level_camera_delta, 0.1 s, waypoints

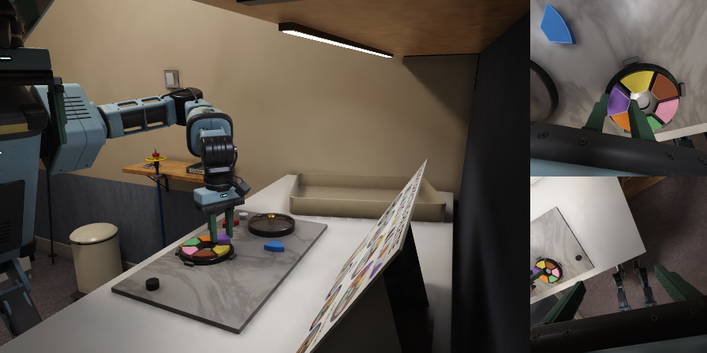R -342 81 493, 0 100 0, -63 0 -77, 110. L -111 372 831, 1 100 0, -83 1 -55, 32. Base. Camera 1200, 0 26 96, 100 1 0

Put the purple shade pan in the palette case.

R500500500 L499507500500500500497 B499500500
